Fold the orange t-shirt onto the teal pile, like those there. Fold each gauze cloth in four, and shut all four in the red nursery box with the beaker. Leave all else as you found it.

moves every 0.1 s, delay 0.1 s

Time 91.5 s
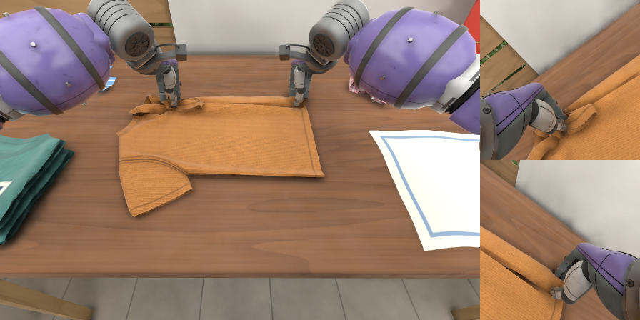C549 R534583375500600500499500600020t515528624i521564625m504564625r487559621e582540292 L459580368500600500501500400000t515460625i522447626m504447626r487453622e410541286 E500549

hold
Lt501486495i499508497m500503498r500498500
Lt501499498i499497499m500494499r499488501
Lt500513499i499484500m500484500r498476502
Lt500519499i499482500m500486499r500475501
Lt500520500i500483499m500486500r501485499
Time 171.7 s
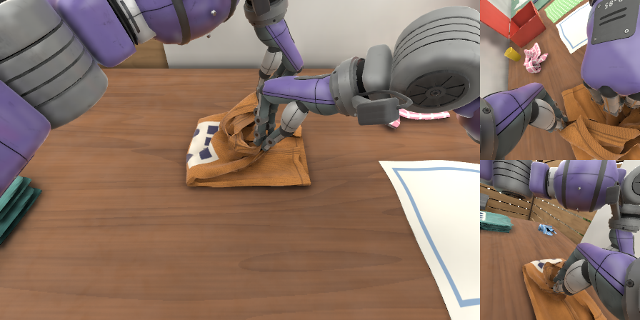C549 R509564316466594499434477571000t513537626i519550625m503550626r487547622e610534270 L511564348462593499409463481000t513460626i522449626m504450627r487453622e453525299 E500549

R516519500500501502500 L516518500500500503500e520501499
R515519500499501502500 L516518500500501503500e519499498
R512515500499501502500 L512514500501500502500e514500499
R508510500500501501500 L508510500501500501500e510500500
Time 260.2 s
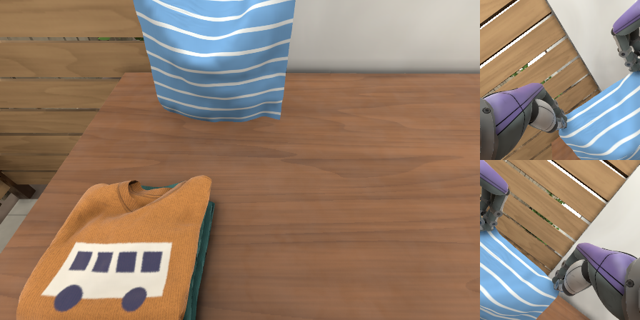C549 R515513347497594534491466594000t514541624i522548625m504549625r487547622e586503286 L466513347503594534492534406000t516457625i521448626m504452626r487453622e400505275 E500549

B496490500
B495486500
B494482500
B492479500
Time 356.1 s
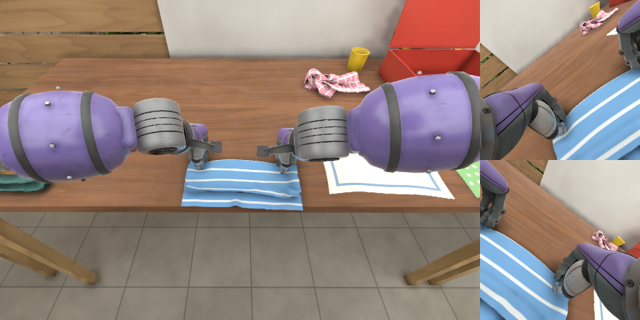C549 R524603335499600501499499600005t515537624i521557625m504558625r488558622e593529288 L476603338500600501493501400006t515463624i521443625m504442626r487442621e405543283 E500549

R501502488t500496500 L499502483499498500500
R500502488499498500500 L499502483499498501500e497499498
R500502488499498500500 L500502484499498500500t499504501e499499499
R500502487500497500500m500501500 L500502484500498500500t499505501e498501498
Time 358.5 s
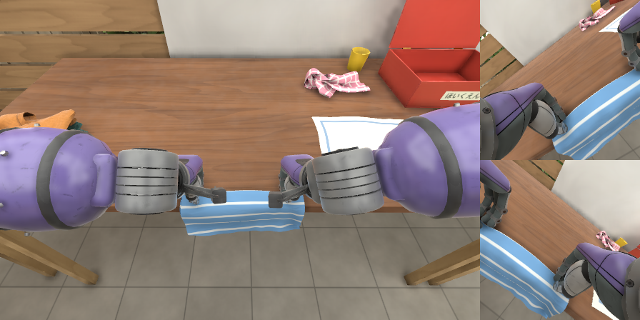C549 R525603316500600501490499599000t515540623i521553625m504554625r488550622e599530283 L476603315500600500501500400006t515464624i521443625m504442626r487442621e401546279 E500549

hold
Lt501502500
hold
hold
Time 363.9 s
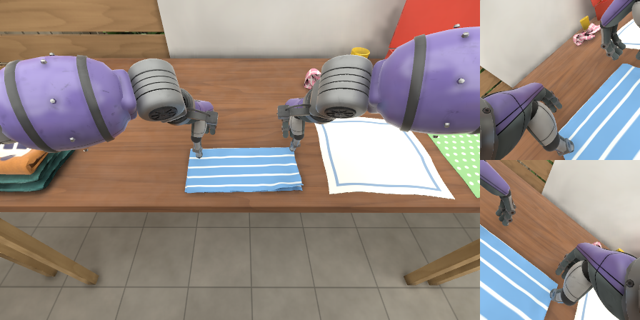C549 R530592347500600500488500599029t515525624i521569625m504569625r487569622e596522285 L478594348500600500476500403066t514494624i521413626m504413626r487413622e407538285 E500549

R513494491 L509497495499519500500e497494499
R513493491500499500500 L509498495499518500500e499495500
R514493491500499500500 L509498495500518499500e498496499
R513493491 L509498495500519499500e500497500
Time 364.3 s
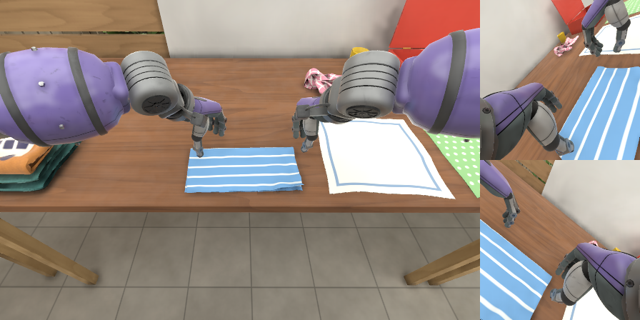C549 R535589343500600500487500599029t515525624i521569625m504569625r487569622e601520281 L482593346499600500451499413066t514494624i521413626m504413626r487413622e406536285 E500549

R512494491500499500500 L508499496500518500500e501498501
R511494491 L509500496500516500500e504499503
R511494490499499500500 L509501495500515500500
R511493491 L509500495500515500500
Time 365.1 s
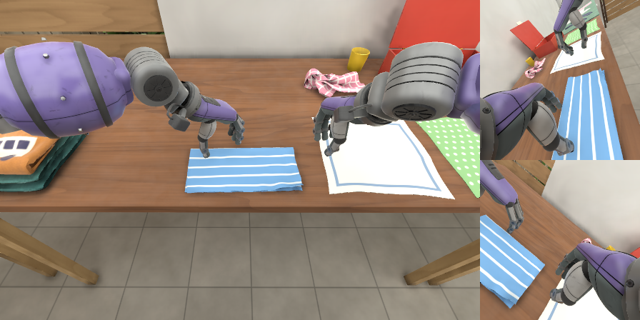C549 R544584336500600500484500599029t515525624i521569625m504569625r487570622e611519270 L489593342500600500418500443066t514494624i521413626m504413626r487413622e409536286 E500549

R510494489 L510503495500514500500
R510494488500499499500 L510503495500514500500
R510493488 L510502495500515500500
R510493488500499500500 L511503494500515500500
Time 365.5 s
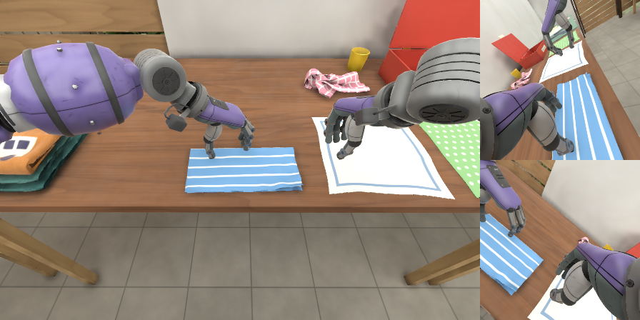C549 R549581331500600500483500599029t515525624i521569625m504569625r487570622e615519264 L493594340500600500407500464066t514494624i521413626m504413626r487413622e412538288 E500549

R510494488 L511504494500515500500
R510494487 L511505494500515500500e512503506
R510493487 L510504495500514500500
R508495489499499500500 L509503496500511500500
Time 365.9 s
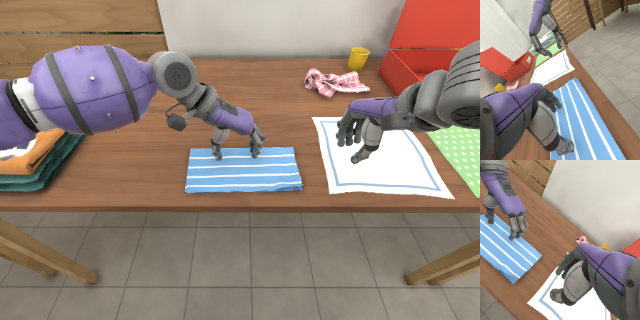C549 R553578326500600501482499598029t515525624i521569625m504569625r487569622e619520257 L497595338500600500402500482066t514494624i521413626m504413626r487413622e416541291 E500549

R505497492 L506503497500507500500
L503502499500504500500
hold
hold
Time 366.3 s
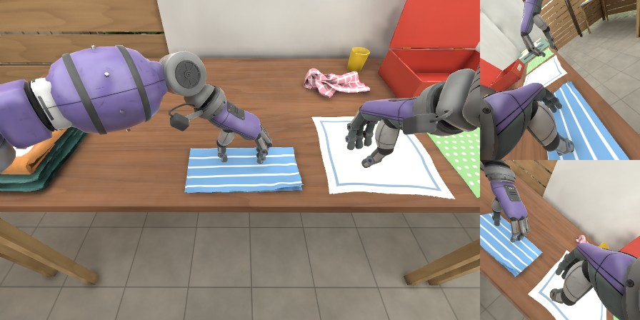C549 R556576322500600500481500598029t515525624i521569625m504569625r487570622e621521253 L500596336500600500400500497066t514494624i521413626m504413626r487413622e420542292 E500549

hold
L500503500
L500507500
L500510500
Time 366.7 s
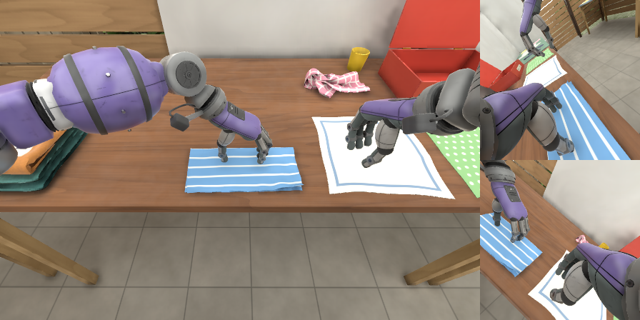C549 R556576322500600500481500598029t515525624i521569625m504569625r487570622e621521253 L501597336500600500400500497066t514494624i521413626m504413626r487413622e420542292 E500549

L500512500
L500511500
L500510500
L500507500
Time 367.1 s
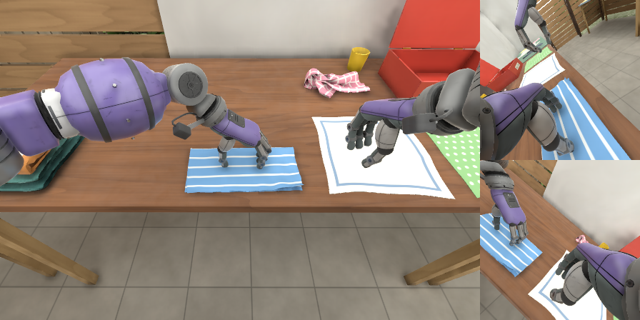C549 R556576322500600500481500598029t515525624i521569625m504569625r487570622e621521253 L501602336500600500400500497066t514494624i521413626m504413626r487413622e420545292 E500549

L500506500
L500504500
L500504500
hold
L499504500t501499500
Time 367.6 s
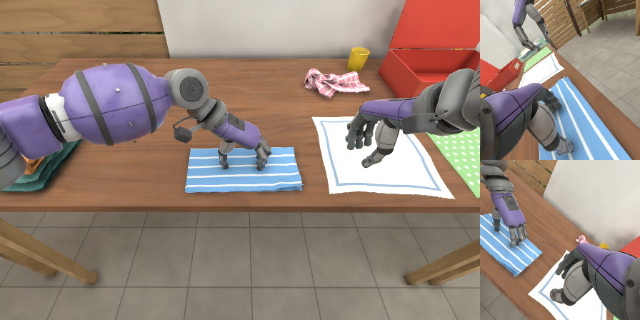C549 R556576322500600500481500598029t515525624i521569625m504569625r487570622e621521253 L501603337501600501400501497067t515495624i521413626m504413625r487413622e421546292 E500549

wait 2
Lt500494500i500504500m500505500r500505500
hold
Li500505500r500505500
Lt500494500i500505500m500505500r500505500
Li500505500m500505500r500505500
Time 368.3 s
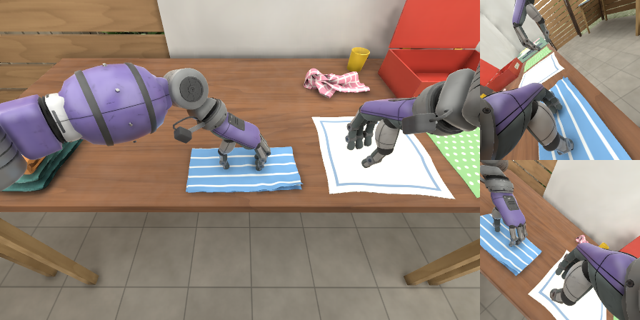C549 R556576322500600500481500598029t515525624i521569625m504569625r487570622e621521253 L501603337501600501400501497061t515492624i521416625m504416625r487417622e421546292 E500549

Lt500495500i500505500m500505500r500505500
Lt500495500i500505500m500505500r500505500
Lt500495500i500505500m500505500r500505500
Lt500495500i500505500m500505500r500505500
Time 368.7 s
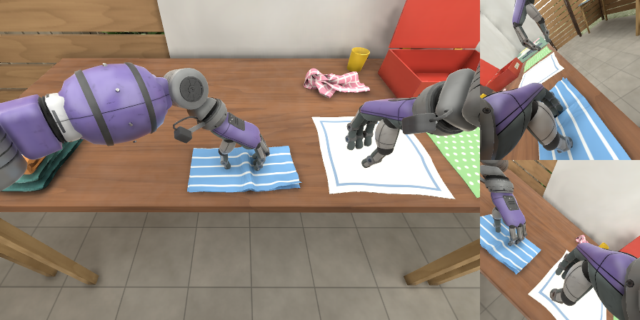C549 R556576322500600500481500598029t515525624i521569625m504569625r487570622e621521253 L501603337501600501400501497054t515489624i521420625m504421625r487422622e421546292 E500549

Lt500495500i500505500m500505500r500505500
Lt500495500i500505500m500505500r500505500
Lt500495500i500505500m500505500r500505500
Lt501495500i500505500m500505500r500505500
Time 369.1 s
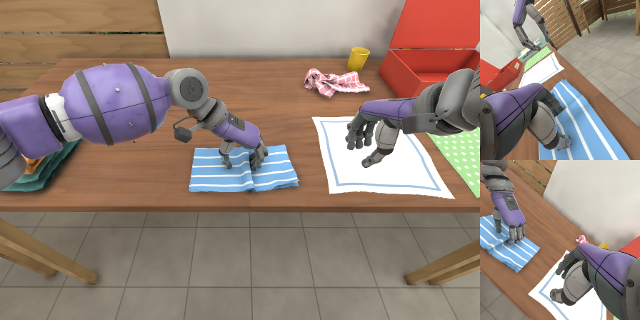C549 R556576322500600500481500598029t515525624i521569625m504569625r487570622e621521253 L501603337501600501400501497044t514485624i521424626m504427625r487429622e421546292 E500549

Lt501495500i500505500m500505500r500505500
Lt501495500i500506500m500505500r500505500
Lt500495500i500506500m500505500r500505500
Lt500495500i500506500m500505500r500505500
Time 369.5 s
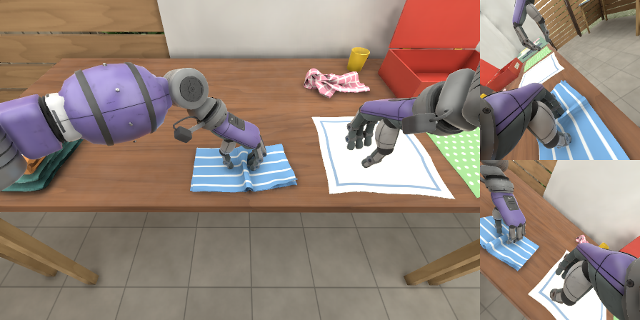C549 R556576322500600500481500598029t515525624i521569625m504569625r487570622e621521253 L501603337500600501400501497037t515482624i521429626m504432625r487435622e421546292 E500549

Lt500494500i500506500m500505500r500505500
Lt500494500i500506500m500505500r500505500
Lt500494500i500506500m500505500r500506500
Lt500493500i500506500m499505500r500506500
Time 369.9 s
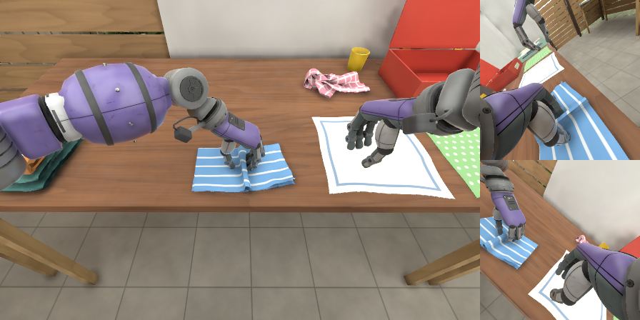C549 R556576322500600500481500598029t515525624i521569625m504569625r487570622e621521253 L501603337500600501400501497026t515478625i521436626m505439625r487442622e421546292 E500549

Lt500493500i500507500m499505500r500506500
Lt500493500i500507500m500505500r500506500
Lt501492499i500507499m500505500r500506500
Lt501492499i500507499m500505500
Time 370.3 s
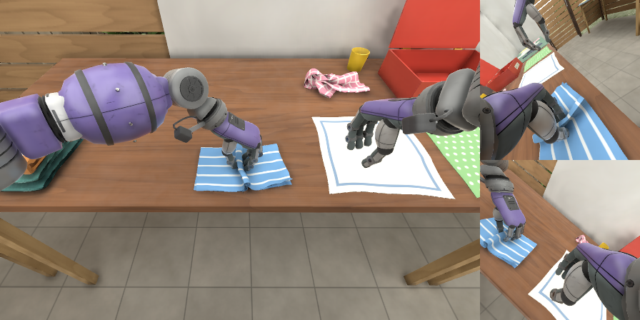C549 R556576322500600500481500598029t515525624i521569625m504569625r487570622e621521253 L501603337500600501400500497015t514473625i521442626m504444625r487448622e421546292 E500549

Lt501492499i500507499m500505500
Lt500497499m500505500
Lt500496499m500503500
Lt501492498i500504498m500501499
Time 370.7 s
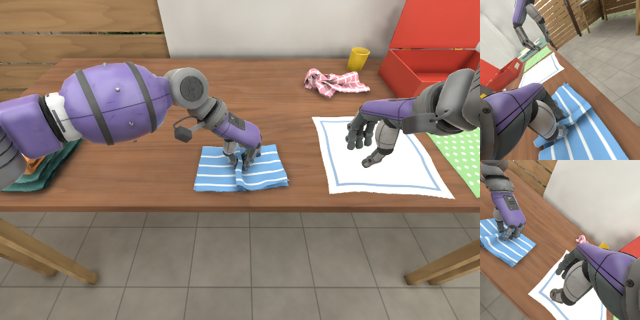C549 R556576322500600500481500598029t515525624i521569625m504569625r487570622e621521253 L501603337500600501400500497003t515468625i521450626m504450625r487453622e421546292 E500549

Lt501486497i499506498m500502499
Lt501483495i499507497m501503498
hold
Lt501484495i499508497
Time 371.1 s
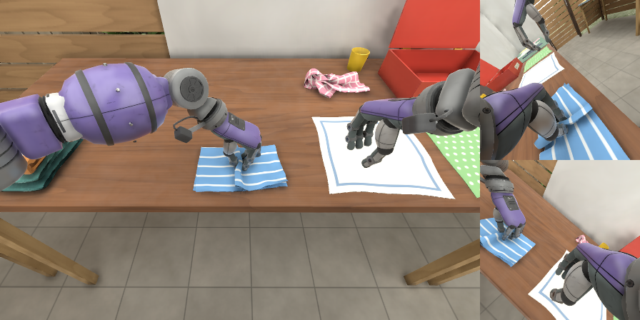C549 R556576322500600500481500598029t515525624i521569625m504569625r487570622e621521253 L501603337501600501400501497002t515467625i521450625m504450625r487453622e421546292 E500549

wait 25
L499504500
L499502500
L498500500
L498497500
L498494500
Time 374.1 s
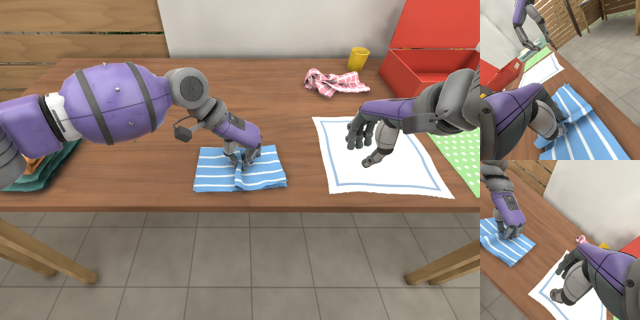C549 R556576322500600500481500598029t515525624i521569625m504569625r487570622e621521253 L501603336500600500400500497001t515467624i520451625m505450625r487453622e421546292 E500549

L499491500
L499489500
L500489500
L500489500e498490501
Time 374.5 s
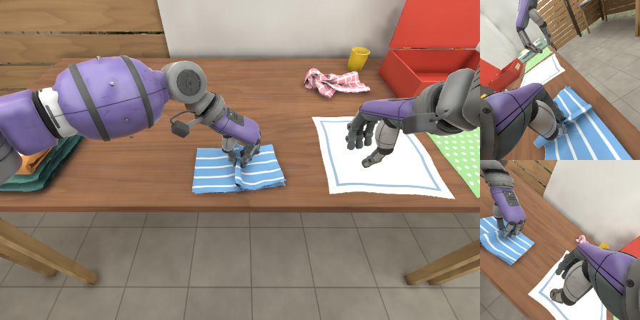C549 R556576322500600500481500598029t515525624i521569625m504569625r487570622e621521253 L500600336500600500400500497001t515466624i520451625m505450625r487453622e420544291 E500549

L500488500
L500486500
L500485499
L500484500
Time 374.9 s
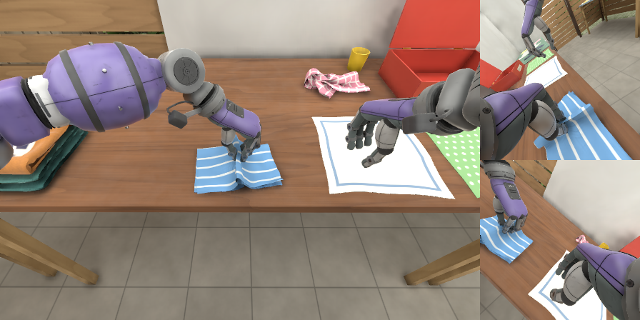C549 R556576322500600500481500598029t515525624i521569625m504569625r487570622e621521253 L500594336500600500400500497001t515466624i520451625m505450625r487453622e419541292 E500549

L500483500
L500482500
L500482500
L500481501
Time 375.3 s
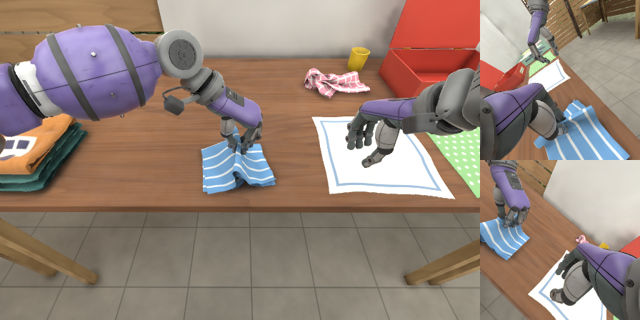C549 R556576322500600500481500598029t515525624i521569625m504569625r487570622e621521253 L500588336500600500400500497001t515466624i520451625m505450625r487453622e419538292 E500549

L500481500
L500481500
L500481500
L500481500e502487502
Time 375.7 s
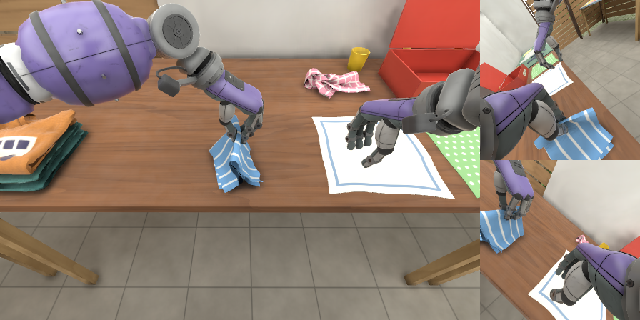C549 R556576322500600500481500598029t515525624i521569625m504569625r487569622e621521253 L500580336500600500400500497001t515466624i520451625m505450625r487453622e419534292 E500549

L500480500
L500479500
L500479500
L500478500
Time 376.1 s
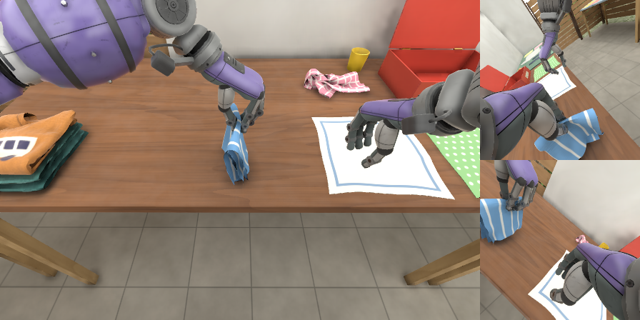C549 R556577322500600500481500598029t515525624i521569625m504569625r487570622e621521253 L500573336500600500400500497001t515466624i520451625m505450625r487453622e419530293 E500549

L500479500
L500482500
L500487500
hold
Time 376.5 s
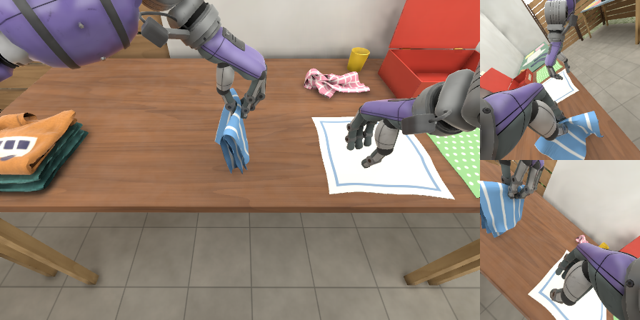C549 R556577322500600500481500598029t515525624i521569625m504569625r487570622e621521253 L500564336500600500400500497001t515466624i520451625m505450625r487453622e419526293 E500549

L500498500
hold
hold
hold
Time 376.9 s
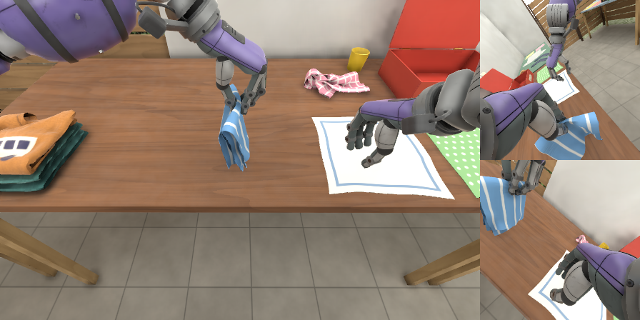C549 R556577322500600500481500598029t515525624i521569625m504569625r487569622e621521253 L500561336500600500400500497001t515466624i520451625m505450625r487453622e419525293 E500549

hold
hold
hold
hold
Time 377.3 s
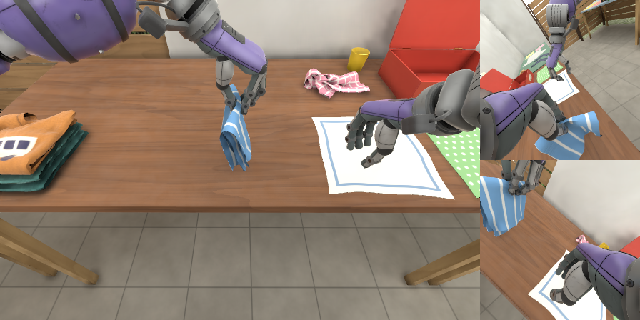C549 R556577322500600500481500598029t515525624i521569625m504569625r487570622e621521253 L500562336500600500400500497001t515466624i520451625m505450625r487453622e419525293 E500549

hold
hold
hold
hold
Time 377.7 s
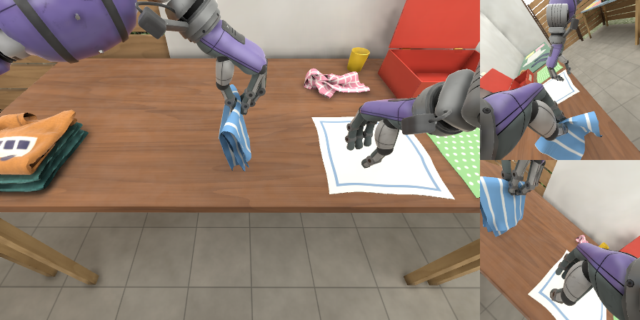C549 R556577322500600500481500598029t515525624i521569625m504569625r487570622e621521253 L500562336500600500400500497001t515466624i520451625m505450625r487453622e419525293 E500549

hold
hold
hold
E494498
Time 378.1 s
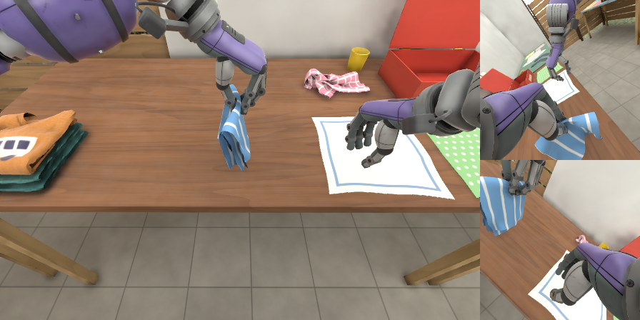C549 R556577322500600500481500598029t515525624i521569625m504569625r487570622e621521253 L500562336500600500400500497001t515466624i520451625m505450625r487453622e419525293 E500549

E472492
E439482
E404472
E380465
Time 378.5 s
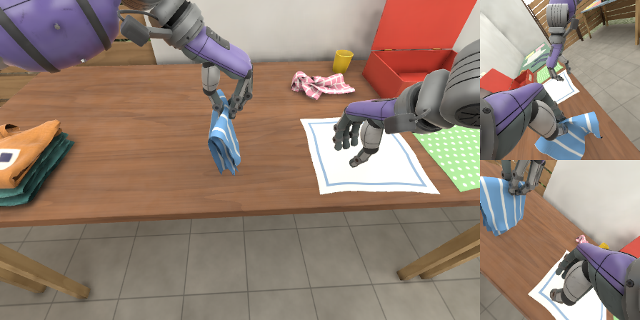C547 R547577327500600500472500596029t515525624i521569625m504569625r487570622e618521263 L490562335500600500401500488001t515466624i520451625m505450625r487453622e414526285 E495547

E371463
E380466
E406473
E442483
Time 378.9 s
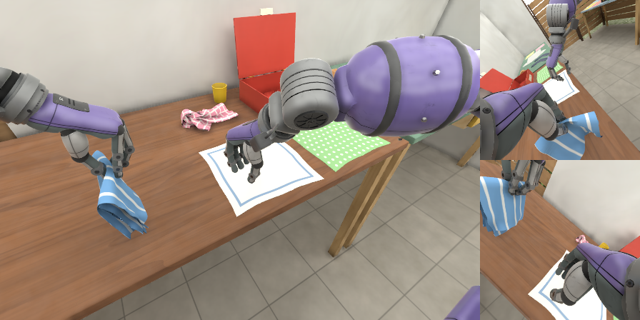C540 R501580336500600500434500575029t515525624i521569625m504569625r487570622e593524309 L446565320500600500415500447001t515466624i520451625m505450625r487453622e399529241 E469540

hold
hold
hold
hold
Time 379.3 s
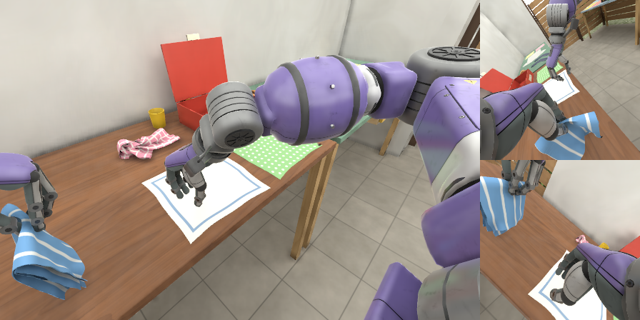C536 R474581332500600500417500556029t515525624i521569625m504569625r487570622e569526329 L425566302500600500432500427001t515466624i520451625m505450625r487453622e399530214 E455536

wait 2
L499496499
L498492498
L497485496
L497482494e499489495
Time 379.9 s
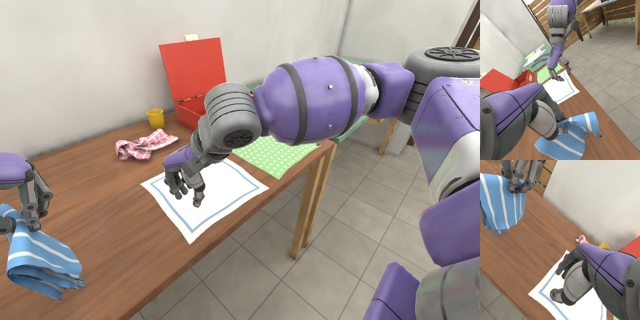C536 R473582332500600500417500555029t515525624i521569625m504569625r487570622e568526330 L424565301500600500432500426001t515466624i520451625m505450625r487453622e399530213 E454535

Re500497500 L496479493e499487496
L496480493e499489495
Re499499500 L497484495
L498490497499500500500
